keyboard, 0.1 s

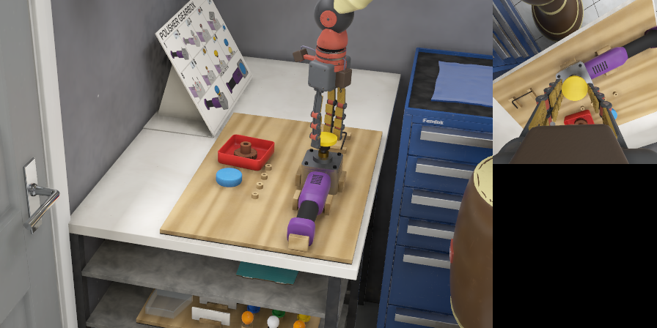R 193 804 1631, 0 100 0, -63 0 -78, 53. Base. Camera 943, 1 48 88, 100 -2 0

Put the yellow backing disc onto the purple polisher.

> d1 f2 e2 x12
